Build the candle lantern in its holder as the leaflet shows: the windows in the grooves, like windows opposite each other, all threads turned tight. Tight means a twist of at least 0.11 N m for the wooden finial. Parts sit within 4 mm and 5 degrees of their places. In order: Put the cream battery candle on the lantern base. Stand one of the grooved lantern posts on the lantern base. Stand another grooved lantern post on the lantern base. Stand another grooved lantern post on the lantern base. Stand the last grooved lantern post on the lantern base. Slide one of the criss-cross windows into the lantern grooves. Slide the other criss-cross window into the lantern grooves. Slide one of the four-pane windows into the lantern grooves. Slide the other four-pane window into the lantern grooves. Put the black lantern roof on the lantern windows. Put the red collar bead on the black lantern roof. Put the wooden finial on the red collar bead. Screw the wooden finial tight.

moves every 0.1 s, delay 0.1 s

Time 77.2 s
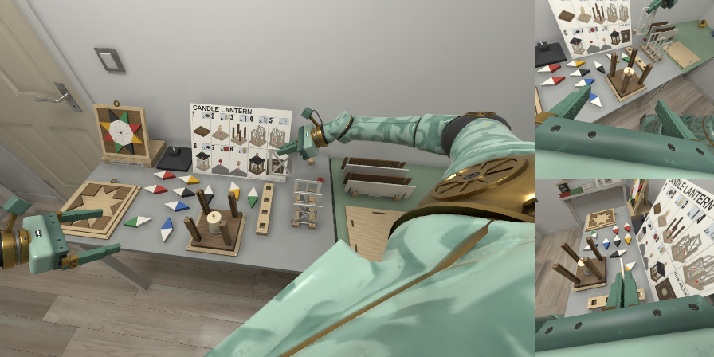C549 R507619388416553513513497599002e592559328 L409614312560557555568500426110e392583210 E462549

R455475487499500500500
R453483481e485494512
R453490477
R453495473
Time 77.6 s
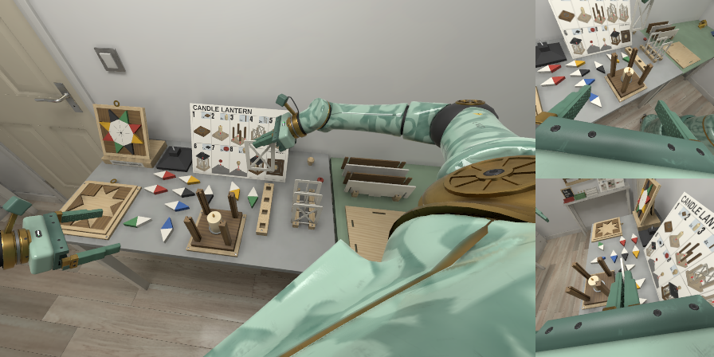C549 R487608383416553512513498599002e587556333 L409614312560557555568500426110e392583210 E462549

R454498471499500500500
R457499472
R460499474
R465500478499501500500
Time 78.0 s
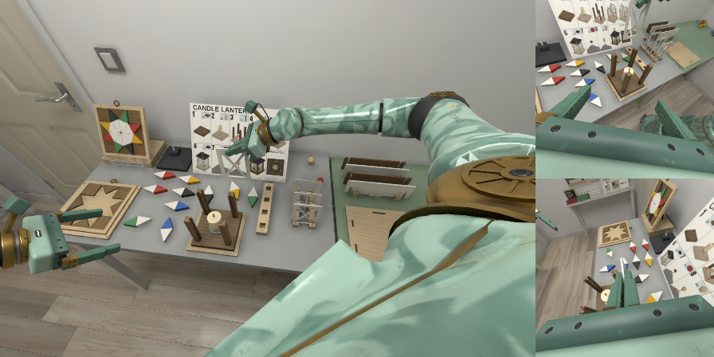C549 R468607371416553511513498599002e577556338 L409614312560557555568500426110e392583210 E462549

R471500482
R479503486499500500500
R486506490
R493505495
